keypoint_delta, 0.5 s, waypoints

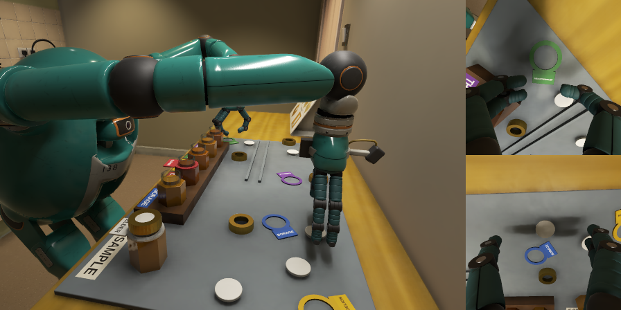R 161 269 434, 0 100 1, -16 0 -99, 126, tips 0 -75 146, 12 74 147, -12 74 146. L 5 287 962, -1 100 0, 86 1 52, 46, tips 0 32 130, 12 -30 130, -12 -31 130. Base. Camera 330, 1 36 93, 100 -2 0

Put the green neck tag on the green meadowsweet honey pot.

R500500500t500500499i500499500m500499500 L499538501506499501495499501t500500500i500500500m500500500
